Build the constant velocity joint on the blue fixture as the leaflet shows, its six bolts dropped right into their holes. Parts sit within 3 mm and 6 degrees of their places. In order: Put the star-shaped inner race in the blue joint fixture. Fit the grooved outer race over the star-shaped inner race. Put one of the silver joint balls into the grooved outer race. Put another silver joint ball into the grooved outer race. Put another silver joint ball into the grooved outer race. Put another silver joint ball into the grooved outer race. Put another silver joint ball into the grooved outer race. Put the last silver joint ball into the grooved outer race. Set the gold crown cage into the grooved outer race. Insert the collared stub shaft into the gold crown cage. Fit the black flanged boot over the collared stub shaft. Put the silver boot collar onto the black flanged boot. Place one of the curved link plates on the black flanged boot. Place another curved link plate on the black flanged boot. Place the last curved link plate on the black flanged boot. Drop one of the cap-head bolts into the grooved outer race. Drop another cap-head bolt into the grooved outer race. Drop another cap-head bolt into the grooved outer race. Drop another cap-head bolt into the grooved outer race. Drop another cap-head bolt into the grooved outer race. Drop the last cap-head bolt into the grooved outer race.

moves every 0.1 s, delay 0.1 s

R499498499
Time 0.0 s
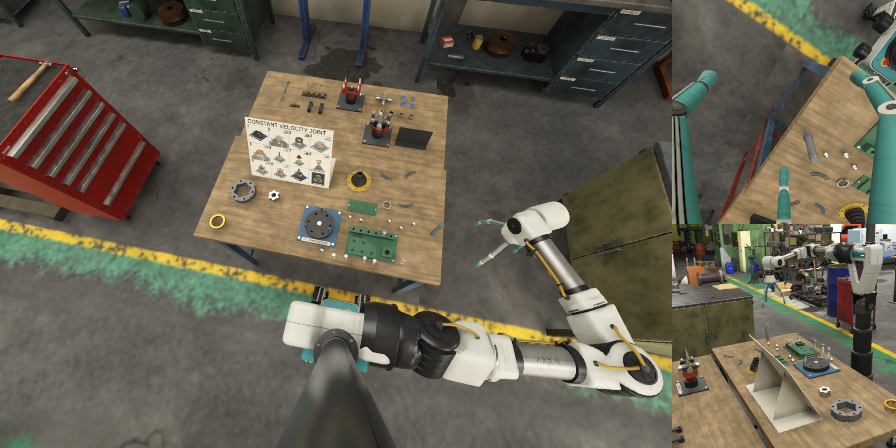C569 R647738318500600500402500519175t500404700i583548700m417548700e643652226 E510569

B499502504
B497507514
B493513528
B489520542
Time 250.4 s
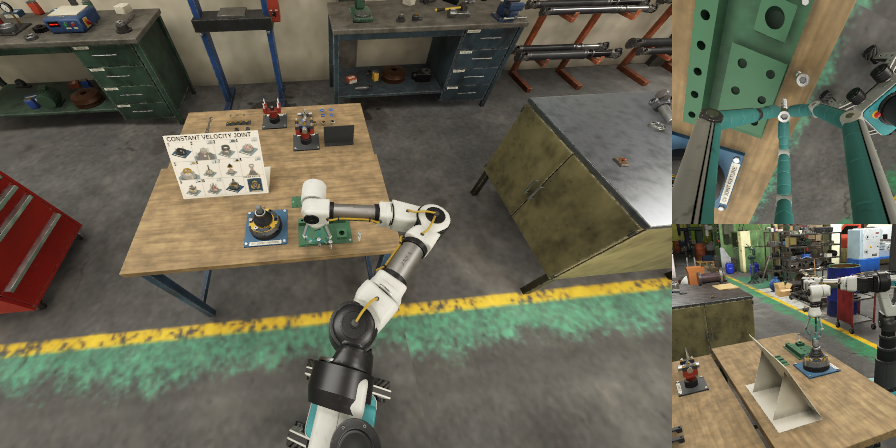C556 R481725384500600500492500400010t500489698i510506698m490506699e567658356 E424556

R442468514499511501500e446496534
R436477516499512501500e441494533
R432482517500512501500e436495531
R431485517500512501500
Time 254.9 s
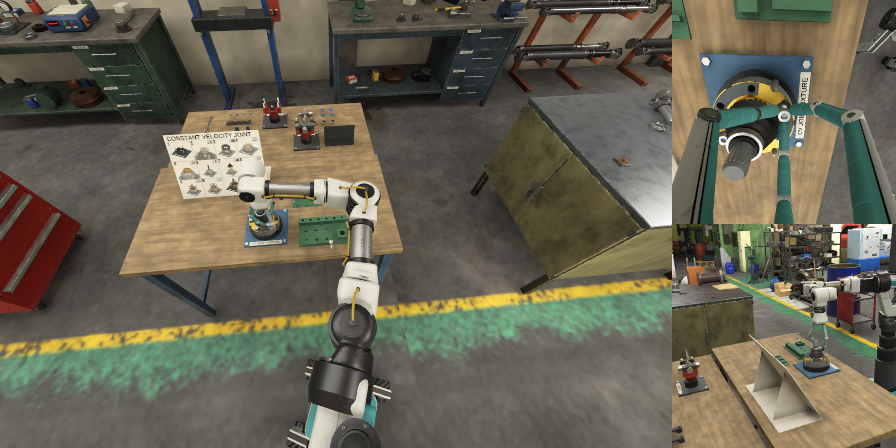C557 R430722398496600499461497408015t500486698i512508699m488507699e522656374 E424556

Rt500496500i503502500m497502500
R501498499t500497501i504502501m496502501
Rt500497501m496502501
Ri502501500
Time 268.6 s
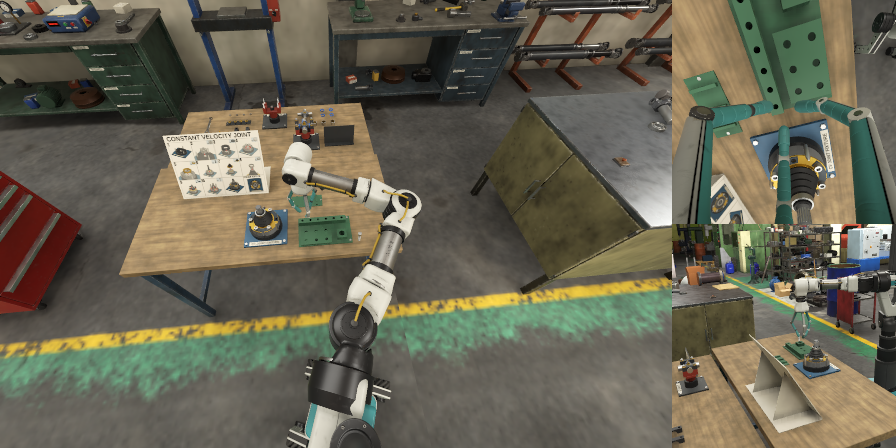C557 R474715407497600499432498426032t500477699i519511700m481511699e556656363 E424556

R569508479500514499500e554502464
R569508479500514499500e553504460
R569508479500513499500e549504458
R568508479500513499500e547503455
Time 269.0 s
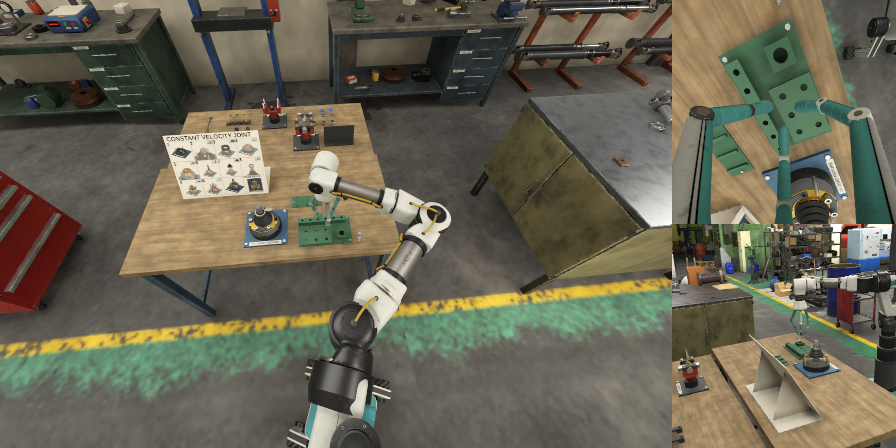C557 R496718401498600500422498438032t500477699i519511700m481511699e574656350 E424556

R568508479500513499500e544503453
R566509479500513499500e539503453
R562511480500513499500e534504455
R549513484500510499500e525504464
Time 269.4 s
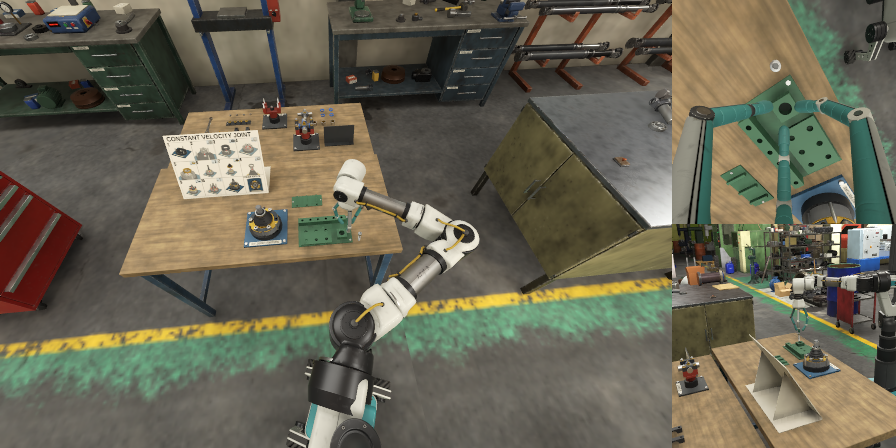C557 R517721395499600500414499449032t500477699i519511700m481511699e588657334 E424556

R535515489500507499500e516504475
R520512493
R509507497500502499500
hold
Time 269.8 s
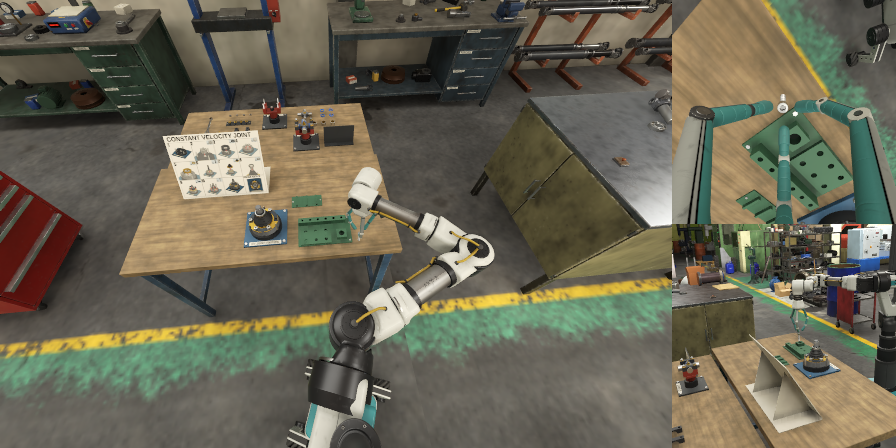C556 R526726392499600500411500455032t500477699i519511700m481511699e592659327 E424556

R500499499
hold
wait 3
R498499500
hold
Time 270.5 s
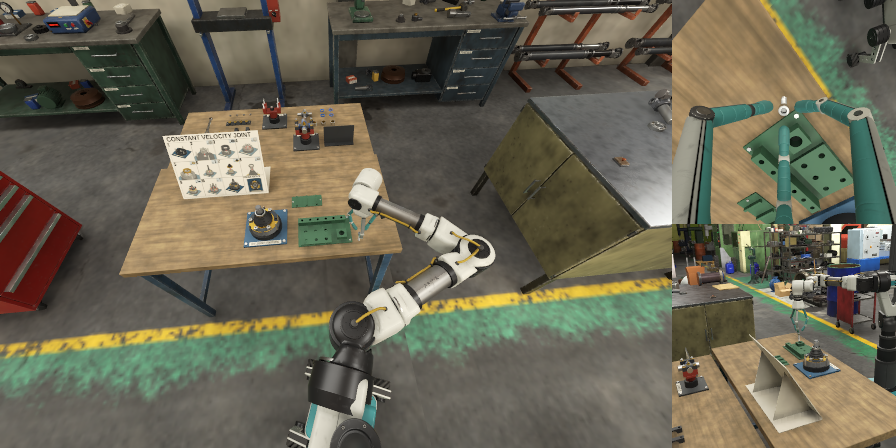C556 R526726392500600500411500455032t500477699i519511700m481511699e592658327 E424556

hold
hold
R499499499
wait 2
R499506500
R499512500
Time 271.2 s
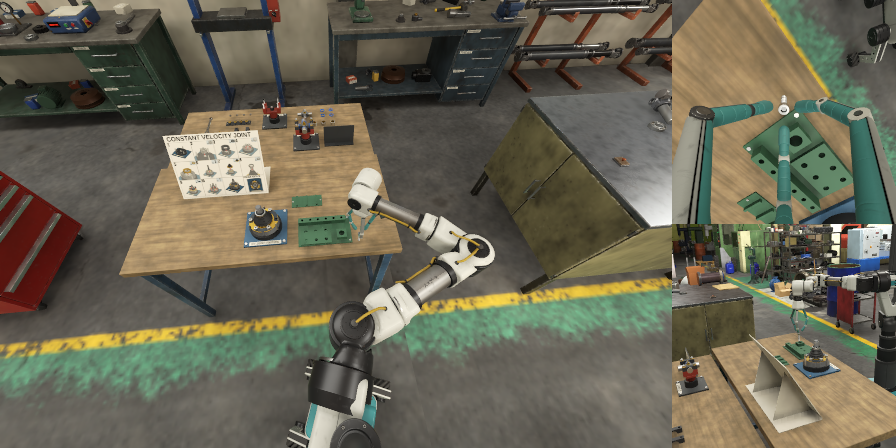C556 R526726392500600500411500455032t500477699i519511700m481511699e592658327 E424556

R499516500
R499516499
R499511499
hold
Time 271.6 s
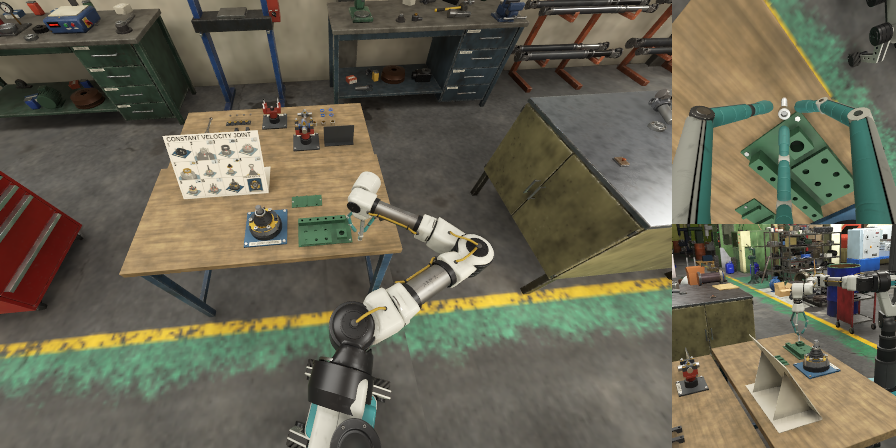C556 R526732393500600500411500455032t500477699i519511700m481511699e592659327 E424556

hold
Rt500502500i497498500m502499500
Rt500508500i492495500m507496500
Rt500511500i491494500m510494500
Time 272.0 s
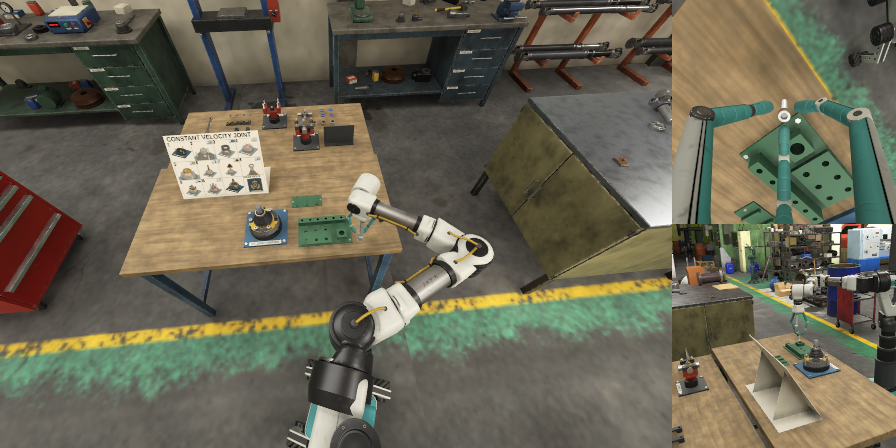C556 R526732393500600500411500455025t500481699i516509700m483510700e592659327 E424556

Rt500503500i496498499m504498499
Rt500509497i488493495m512493495
Rt500515494i480489491m519489491
Rt500518493i476487489m523487490
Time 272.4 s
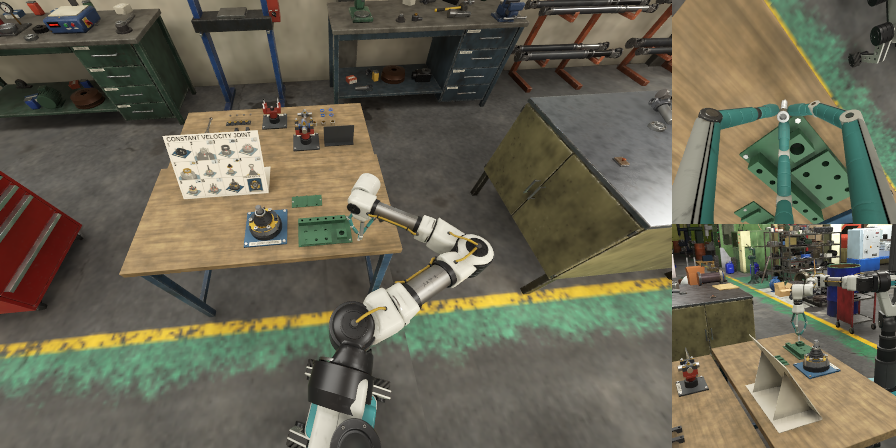C557 R526732393500600500411500455011t500487698i510505699m490506698e592659327 E424556

hold
Rm522487490
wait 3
R498488499e497502504
R494476500500501500500e495499508
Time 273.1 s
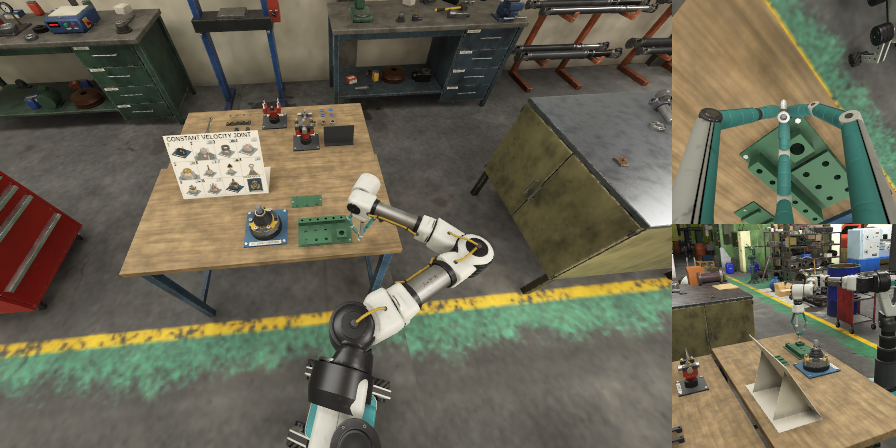C557 R526732393500600500411500455010t500488698i509506698m490506698e592659327 E424556

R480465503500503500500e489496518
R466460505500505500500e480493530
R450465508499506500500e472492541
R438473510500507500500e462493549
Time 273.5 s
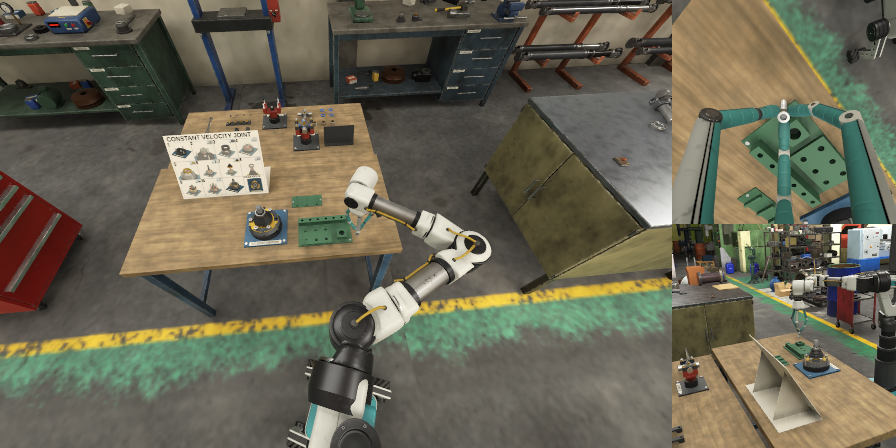C556 R519722394500600500409500459010t500488698i509506698m490506698e587657334 E424556

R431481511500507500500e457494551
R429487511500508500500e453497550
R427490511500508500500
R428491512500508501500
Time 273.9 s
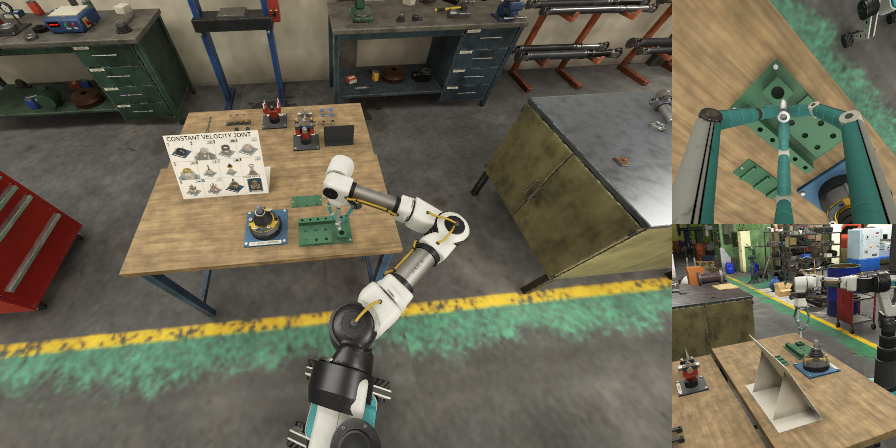C557 R498716398500600500406500466010t500488698i509506698m490506698e573655350 E424556

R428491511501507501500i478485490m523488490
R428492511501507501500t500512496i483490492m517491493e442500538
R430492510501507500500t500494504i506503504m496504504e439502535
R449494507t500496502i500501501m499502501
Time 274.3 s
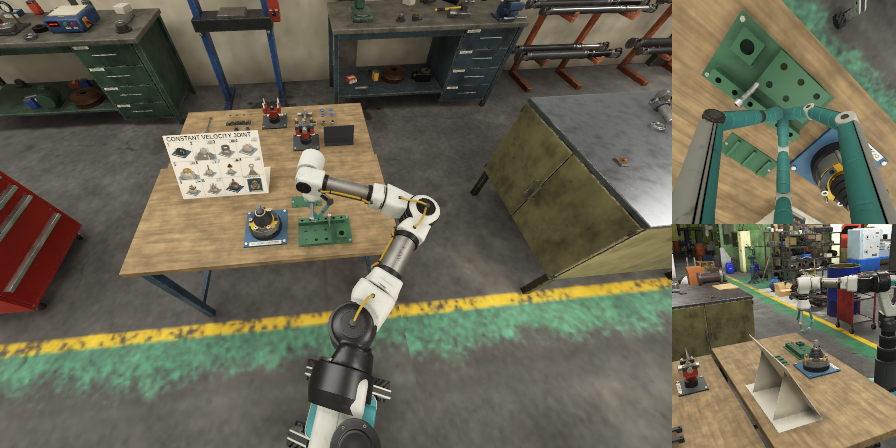C557 R475714402500600500403500474000t500494696i504502697m495501697e555655363 E424556

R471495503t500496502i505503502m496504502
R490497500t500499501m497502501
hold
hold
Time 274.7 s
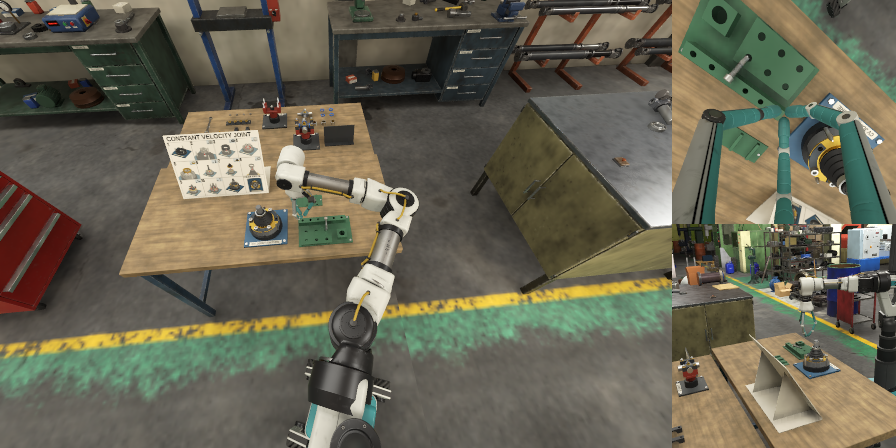C557 R465713404500600500403500477008t500489699i508505699m491505699e549655366 E424556

hold
R505501500501495500500t500499500i501501500m499501500
R510503501502489500500t500493500i506504500m494504500
R515506503503480499500t500489500i510506500m490506500
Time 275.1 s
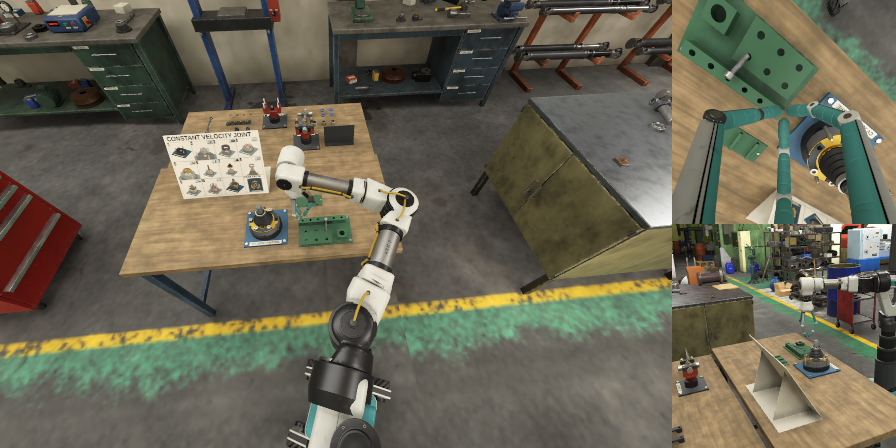C557 R466713404500600501403500475010t500488700i510506699m490506699e550655366 E424556

R519509504504473499500t500491500
R522511505505469499500
R523512505506466498500
R523511505506465498500e522502488
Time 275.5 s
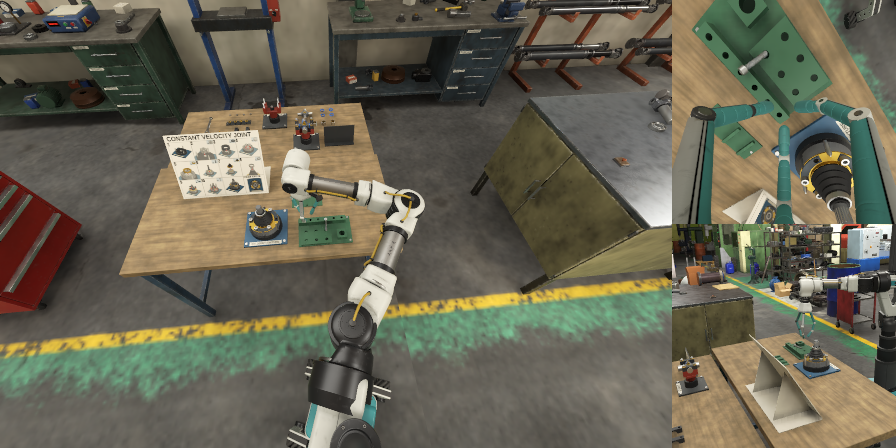C557 R471717406500600505414503448031t500478700i519511699m481511699e556654363 E424556

R523511505506465497500
R523512505506465496500
R523512505506465496500
R523513505506465495500
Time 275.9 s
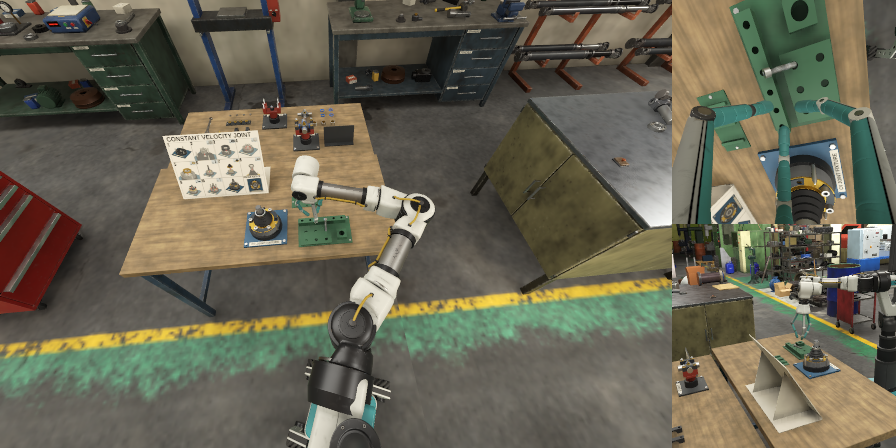C557 R478721409500599512441510420032t500478700i519511699m481511699e562654359 E424556

R522513504506465495500
R521514504506466494500e516499488
R519514504506468494500
R515515503505473495500
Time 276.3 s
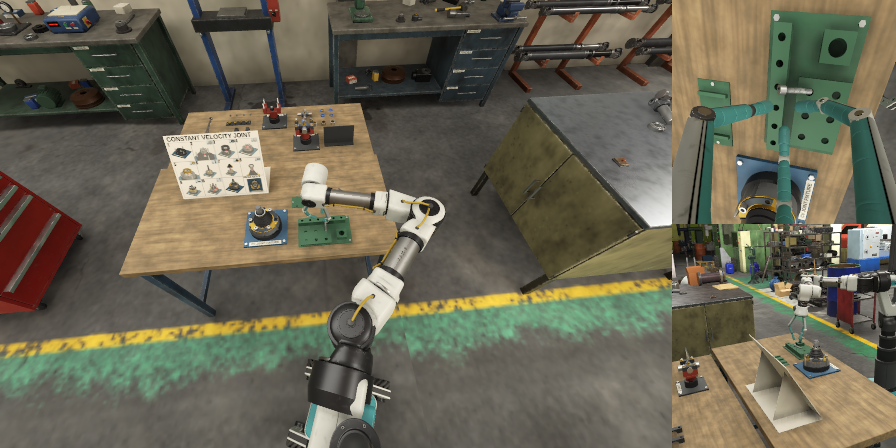C557 R485726411500598519476518405032t500478700i519511699m481511699e568653355 E424556

R512514502504480496500
R507511500502487497500
hold
hold
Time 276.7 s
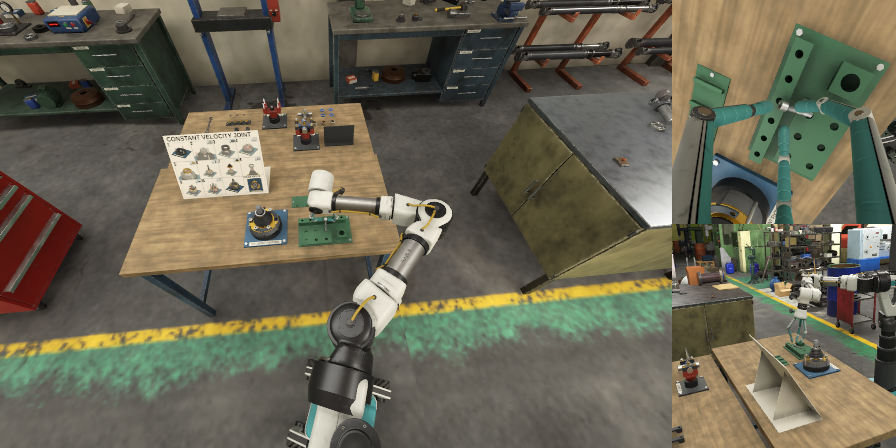C557 R489730412500597522499522403032t500478700i519511699m481511699e570652353 E424556

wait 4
R501498499
hold
hold
R501504499503499501500
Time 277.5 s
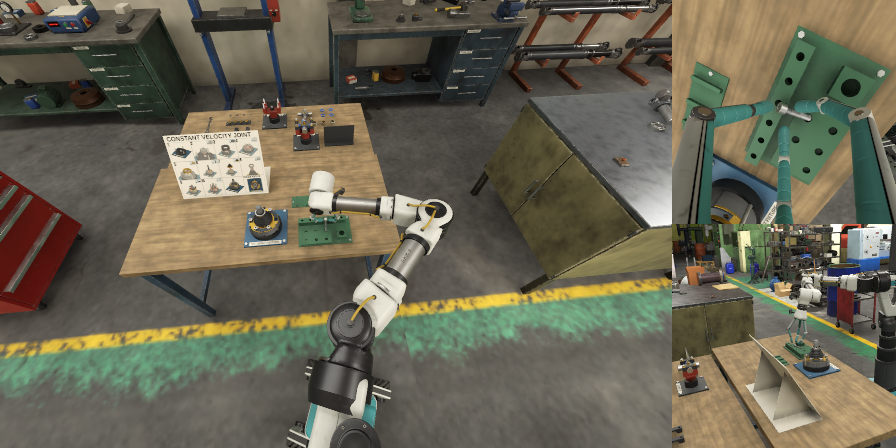C557 R489730412500597522500522403032t500478700i519511699m481511699e570652353 E424556

R501509499506497501500
R502513500507496501500
R501513501
R501510501503498500500
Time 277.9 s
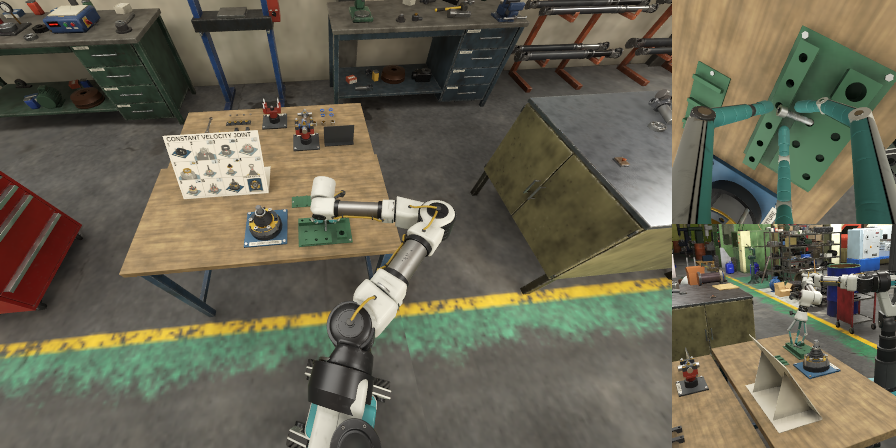C557 R489734413499596528503528404032t500478700i519511699m481511699e572652351 E424556

hold
hold
Rt500503500i498499500m502499500
Rt500509500i493496500m507496500
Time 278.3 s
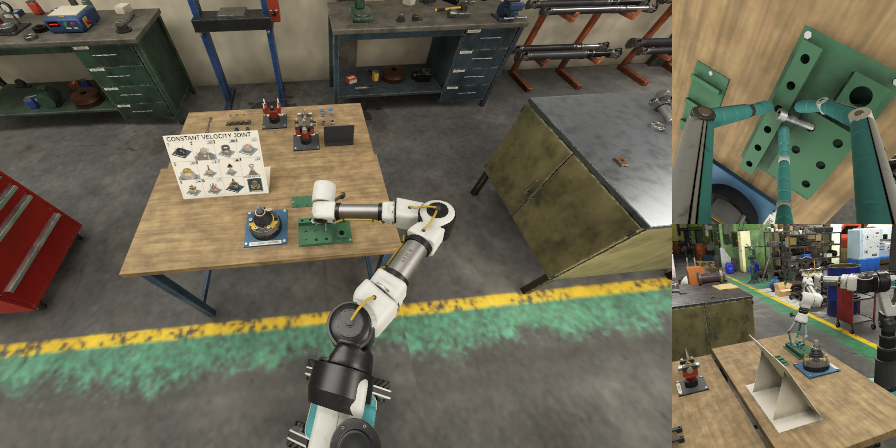C557 R489736414499596529504529404031t500479700i519511699m481511699e572651351 E424556

Rt500512500i490494500m510494500
Rt500502499i498499499m502499499
Rt500507497i491495496m509495496
Rt500513495i485491493m516490493
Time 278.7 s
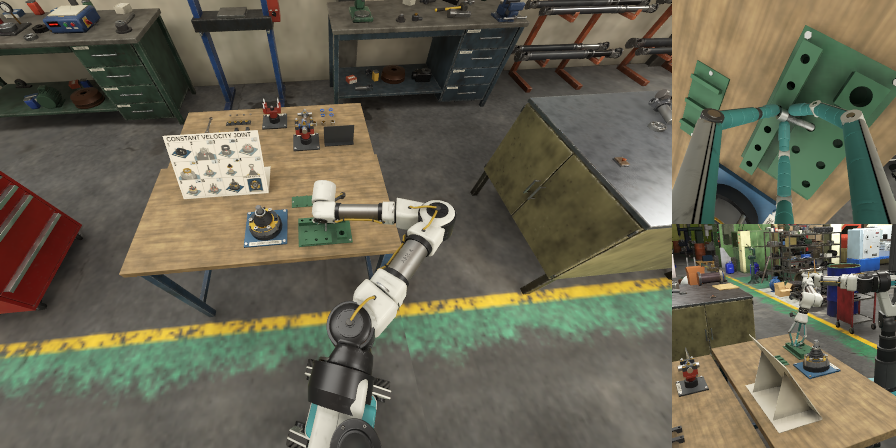C557 R489736413499596529504529404013t500487698i511507698m489507698e572651351 E424556

Rt500516494i481489492m519488492
Rt500512496i487491495m514491495
hold
hold
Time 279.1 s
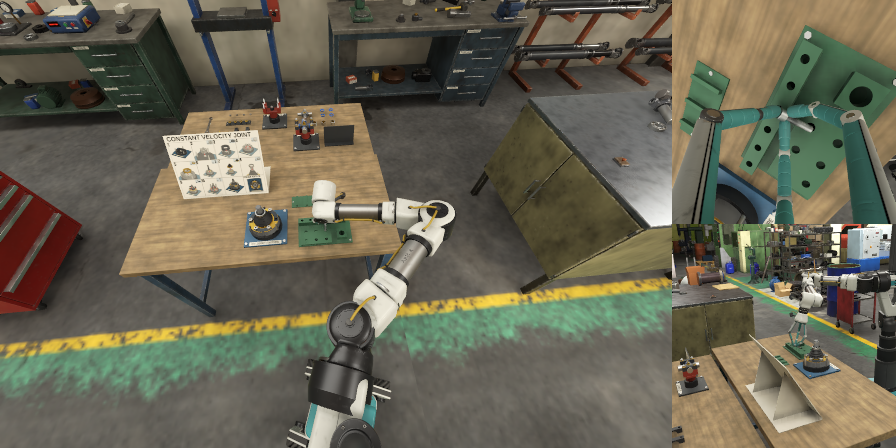C557 R489735414499596529504529404010t500489698i509506698m490507698e572651351 E424556

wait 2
R500494499
R500489499e500504500
R499484499501500500500
R498481498502499500500
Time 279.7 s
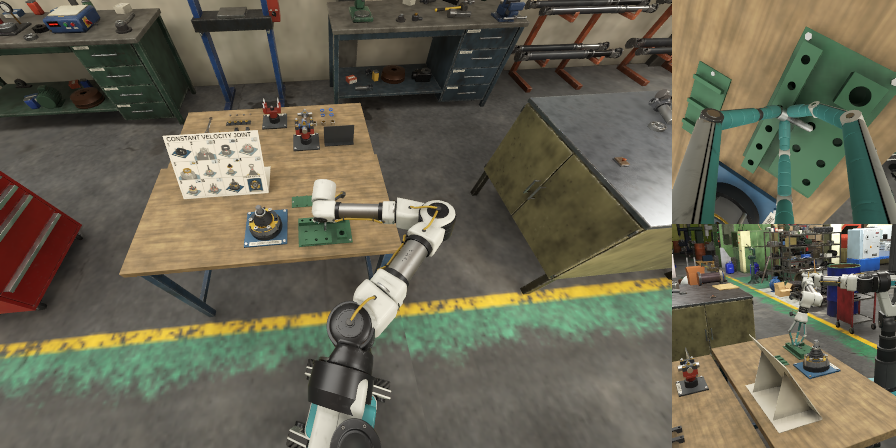C557 R489733414498596529504529405010t500489698i509506698m490507698e573652351 E424556

R497479497507495500500
R495477496511492500500
R492477495516488500500
R488477494518486501500e513499488
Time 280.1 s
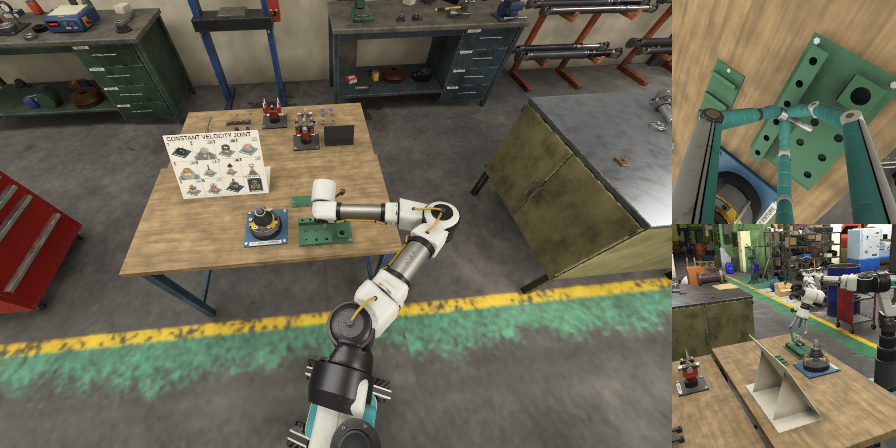C557 R488726414496592539510539408010t500489698i509506698m490507698e575651349 E424556

R483479494520484502500e513502488
R479480494521483504500m513490494
R476482494521481505500
R473485494521479506500
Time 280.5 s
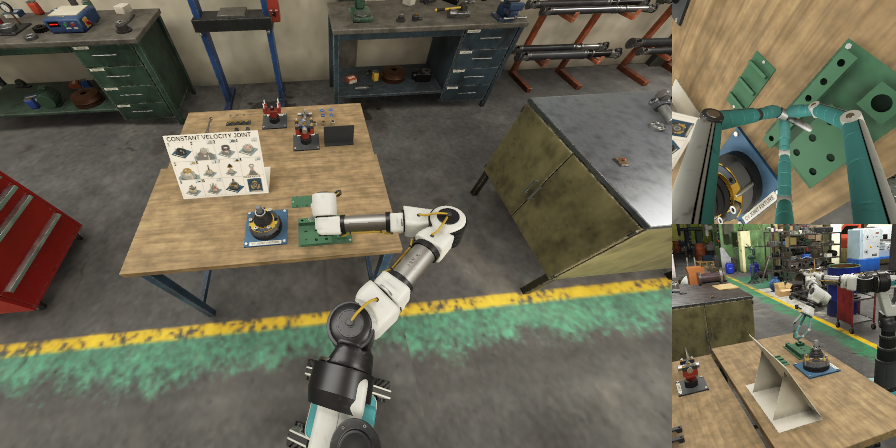C557 R481720414485581557525559423010t500489698i509506698m490506698e579651345 E424556

R471488494521476507500e515510483
R470490494520474508500e519515480
R469492495519471510500t500513496i485490494m516489493e520520477
R468494495517469511500t500511496i488491495m514490494e519523477
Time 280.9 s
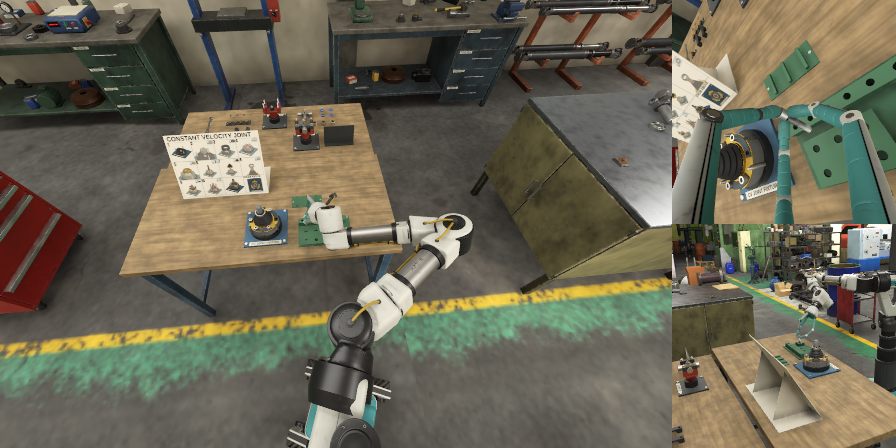C557 R470715413462565566537576447009t500489698i509506698m490506698e584655339 E424556

R468496497515467512500t500513496i486490494m516489493e515523480
R469497498513465512500t500515494i483489492m519488491e510522485
R469497500511463512500t500517494i481488491m521486490
R470496501509462512500
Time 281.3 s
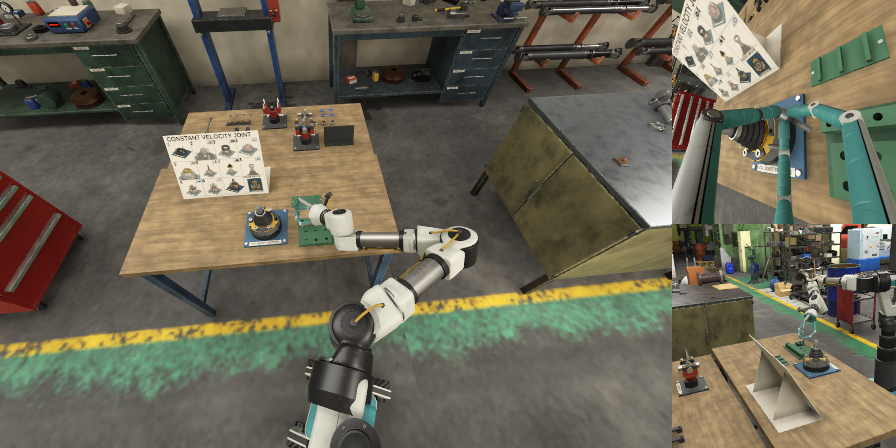C556 R457713412432549555542587475009t500489698i509505698m490506698e588661334 E424556

R470496502507462512500
R470495503505463512500
R471496503504464511500t500514495i485490493m517488492
R472497503502465511500t500511497i488492495m514490494
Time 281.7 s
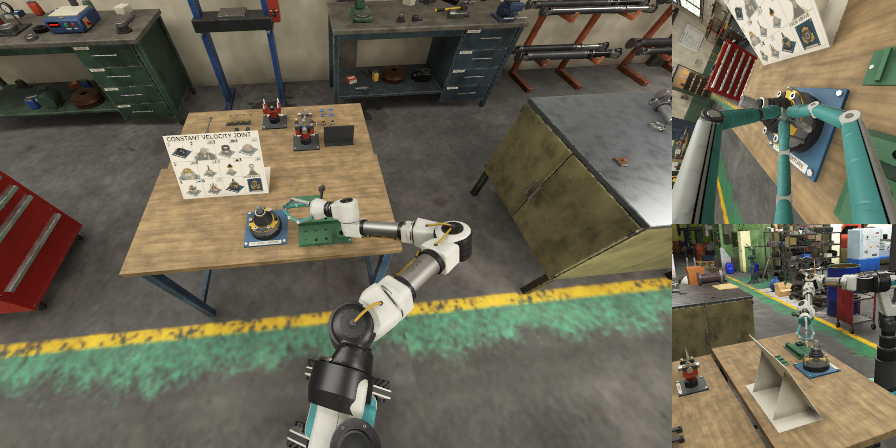C556 R446712412410536524536593497009t500489698i509505698m490506698e581658342 E424556

R474500503501467510500
R476503502500470508500
R481507500500477506500
R485509499500486504500
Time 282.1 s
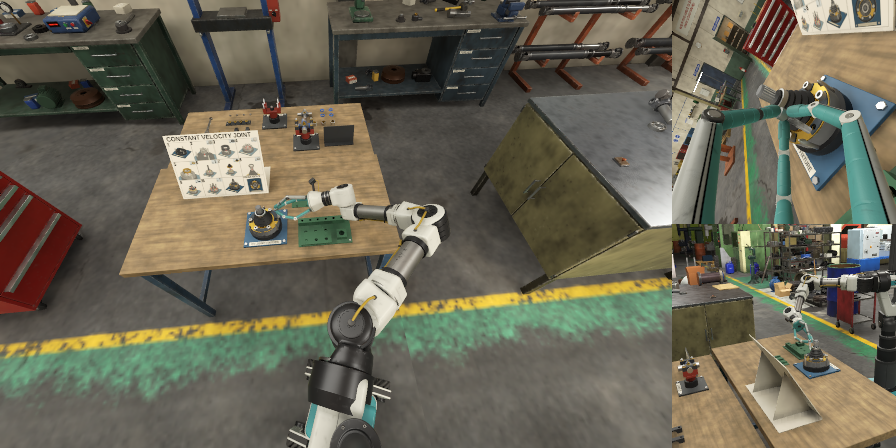C557 R438713411404527492526596509009t500489699i509505698m490506698e567658355 E424556

R491506498
R496503498
R499500498501499500500
hold
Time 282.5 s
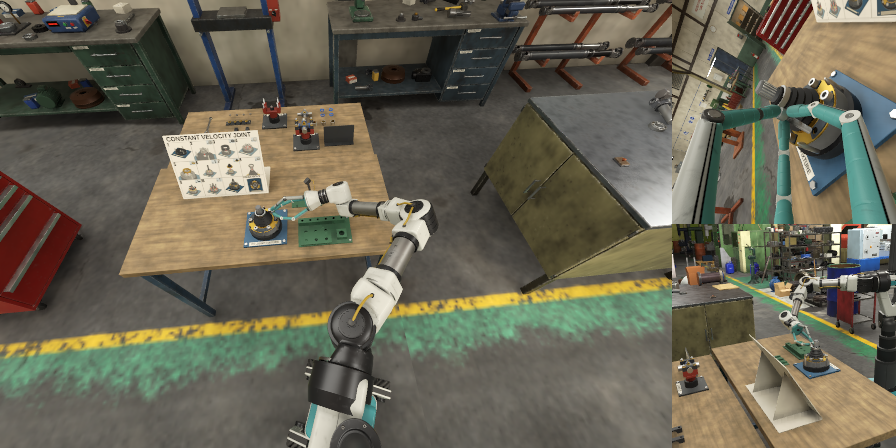C557 R436715410404525487524597510009t500489699i509505698m490506698e563659358 E424556

hold
R501498498500500500500
R501499498499500502500
R501500498499500506500
R501501498499501512500
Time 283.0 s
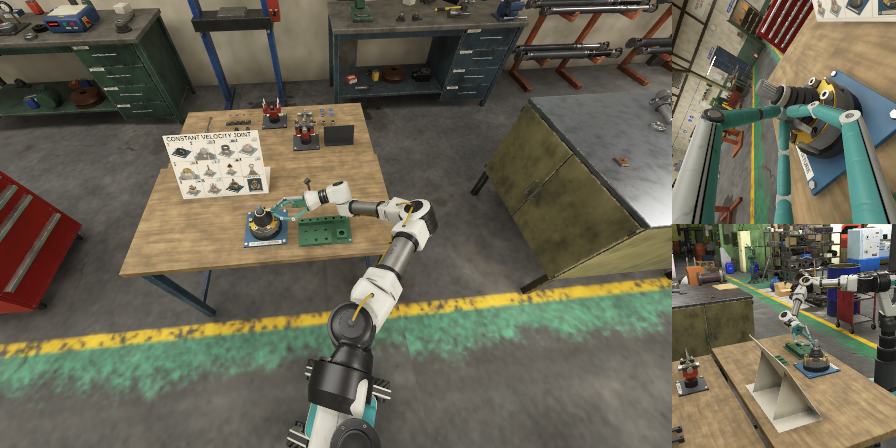C557 R436715410404524487523597510009t500489699i509505698m490506698e563660358 E424556

R500502498498501517500
R500502498498501518500t500512496i489491495
R500502498498500515500
R500500498499500511500
